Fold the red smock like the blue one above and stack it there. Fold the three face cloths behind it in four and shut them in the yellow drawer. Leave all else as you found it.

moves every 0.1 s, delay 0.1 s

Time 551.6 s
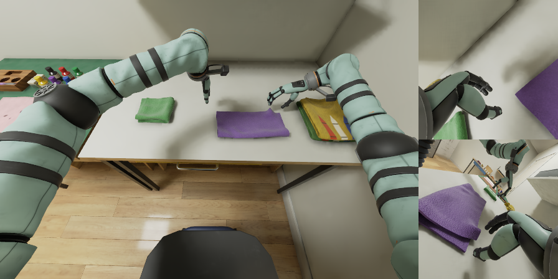C558 R568600356476597501404476513045t513511605i518568605m503568605e597568283 L497589354510598480498480402036t513485605i518436606m504436605e429549299 E500541

R494488496
R494488496
R494489497
R493489497
R493490497
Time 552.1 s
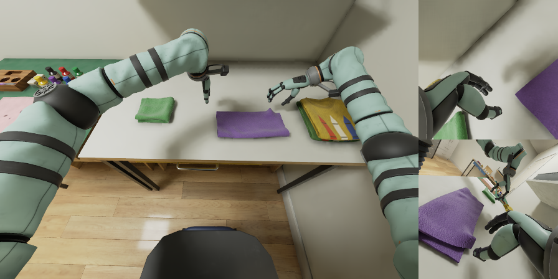C558 R566595355476597501404476513045t513511605i518568605m503568605e598567282 L497589354510598480498480402036t513485605i518436606m504436605e429549299 E500541

R494490497
R495491497
R496492497
hold
hold
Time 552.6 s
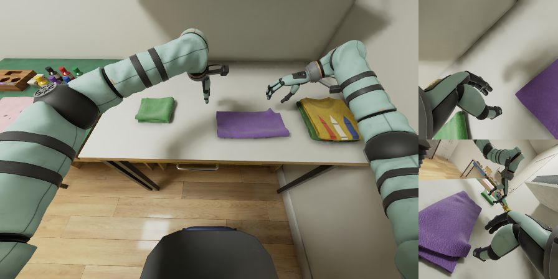C558 R563591354476597501404476513045t513511605i518568605m503568605e599566282 L497589354510598480498480402036t513485605i518436606m504436605e429549299 E500541

hold
R489499495500499499500 L489497498501499501500
R479499491501498497500 L479495498503498502500
R472499489501496495500 L472494498504498503500
R468500488500495494500 L468493498505497504500
